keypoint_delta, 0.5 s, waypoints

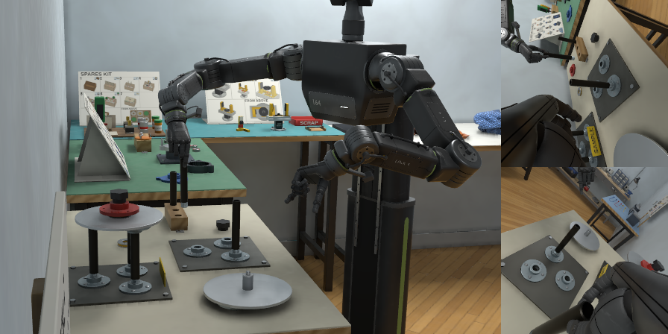R -182 434 2015, 1 100 1, 28 1 -96, 8, tips 14 25 104, 13 53 105, 6 38 53, -9 35 47, -18 35 43. L 131 448 1638, -46 82 -35, 60 0 -80, 61, tips 13 11 103, 13 -89 104, 5 -37 63, -8 -34 56, -18 -33 50. Base. Camera 649, 0 21 98, 100 -2 0

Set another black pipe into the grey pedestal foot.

R540519371495499486503499508t502518494i503483494m500500500r500500499l500500500 L501500499502500498496500505t500500500i500500500m500500500r499500500l500500500 B500500500
